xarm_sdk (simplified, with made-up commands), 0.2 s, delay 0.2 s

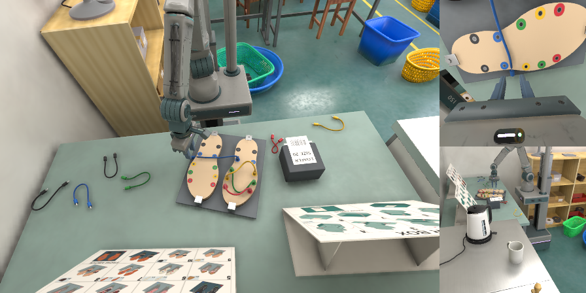R 436 -62 856, 1 0 -100, 92 -38 1, 29. Camera 884 64 1516, -57 -2 -82, 8 99 -8
arm.set_servo_cartesian([435.7, -62.1, 855.8, 179.4, -0.4, 67.4])
arm.set_gripper_position(226)

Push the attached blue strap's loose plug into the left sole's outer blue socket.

arm.set_servo_cartesian([435.0, -63.1, 845.5, 179.4, -0.4, 62.4])
